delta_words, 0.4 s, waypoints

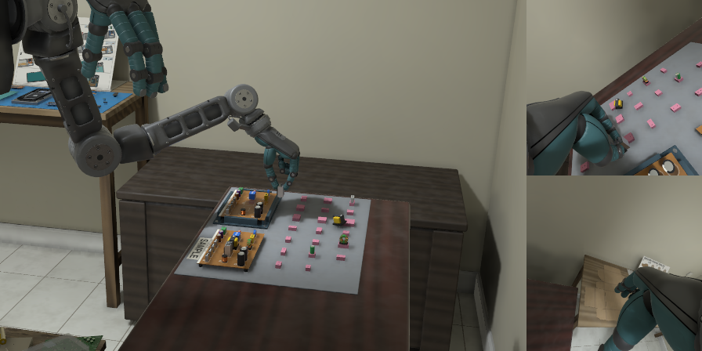R -158 175 814, 0 100 0, 78 0 -62, 96, tips 15 -12 123, 21 106 124, 4 106 125, -13 107 122. L 57 600 1604, 1 100 0, -98 1 19, 2, tips 15 -34 124, 16 -58 125, 6 -44 69, -10 -40 60. Base. Camera 682, 1 34 94, 100 -2 0

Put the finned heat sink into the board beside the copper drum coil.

R left 1 down 1 tipaway 0t500500500 L left 81 down 20 away 8 ccw 2 tipright 1 close 2t501492498i501507498m500500496r500499497 B500500500
